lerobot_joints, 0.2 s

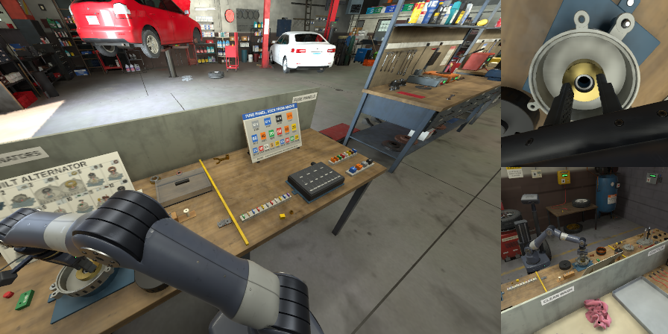R joints -49 54 48 0 78 89, 453 453 81, 0 0 -100, 64 77 0, 34. Torso joints 413. Base. Camera 15 112 650, 67 -39 -63, -50 -87 0
{"j1.pos": -49.0, "j2.pos": 54.0, "j3.pos": 48.3, "j4.pos": -0.1, "j5.pos": 77.8, "j6.pos": 89.1, "grip.pos": 31, "t1.pos": 413.2, "forward.pos": 0.0, "left.pos": 0.0, "turn_left.pos": 0.0}

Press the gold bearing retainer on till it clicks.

{"j1.pos": -49.0, "j2.pos": 54.0, "j3.pos": 48.3, "j4.pos": -0.1, "j5.pos": 77.8, "j6.pos": 89.1, "grip.pos": 31, "t1.pos": 413.2, "forward.pos": 0.0, "left.pos": 0.0, "turn_left.pos": 0.0}
